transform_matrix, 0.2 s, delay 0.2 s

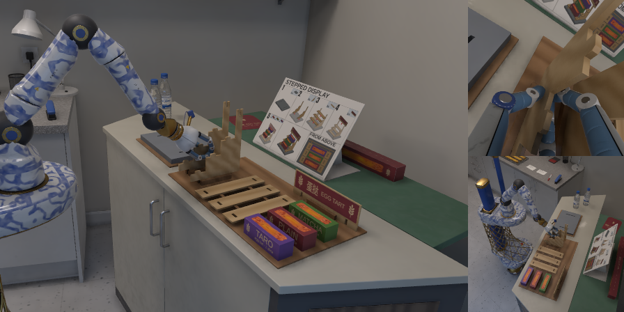R 649 -113 78, 80 0 -59, 0 -100 0, 1, tips 0 -10 146, 5 6 144, -5 6 144. Base. Camera -105 -1319 675, 54 75 -39, 83 -56 6
matrix: 0.594 -0.001 0.805 0.649 0.002 -1.000 -0.002 -0.113 0.805 0.003 -0.594 0.078; gripper: 0.001; thumb: 0.000 -0.010 0.146; index: 0.005 0.006 0.144; middle: -0.005 0.006 0.144
base: 0.000 0.000 0.000

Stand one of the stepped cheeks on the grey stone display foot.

matrix: 0.586 0.000 0.810 0.643 0.005 -1.000 -0.004 -0.091 0.810 0.006 -0.586 0.131; gripper: 0.032; thumb: 0.000 0.019 0.126; index: -0.022 -0.013 0.118; middle: 0.022 -0.013 0.118
